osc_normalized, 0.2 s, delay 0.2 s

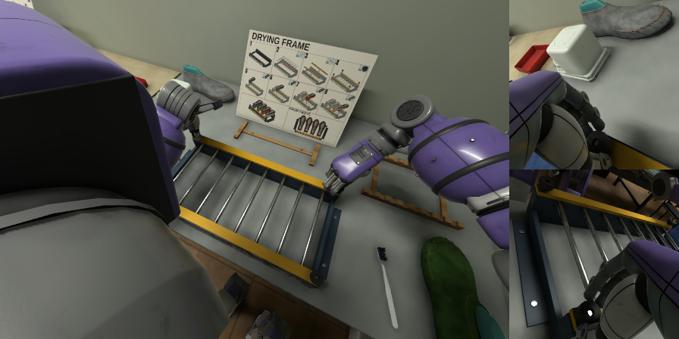R 449 19 92, 0 0 -100, -89 45 0, 27, tips 15 25 125, 24 68 125, 6 67 125, -10 40 65. L 327 474 90, 1 0 -100, -36 -93 0, 26, tips 15 -26 125, 24 -68 126, 7 -68 125, -10 -41 63. Base. Head 40 57. Camera 124 45 541, 41 35 -84, 65 -76 0

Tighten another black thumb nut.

[0.000, 0.000, 0.000, 0.000, 0.000, 0.000, 0.52, 0.000, 0.000, 0.000, -0.003, -0.013, 0.000, 0.000, -0.024, 0.000, 0.000, 0.000, 0.006, 0.000, 0.000, 0.000, 0.000, 0.000, 0.000, 0.58, 0.004, -0.026, 0.000, 0.000, 0.031, 0.000, 0.000, 0.018, -0.005, 0.000, 0.001, 0.008, 0.000, 0.000, 0.000, 0.000, 0.000]
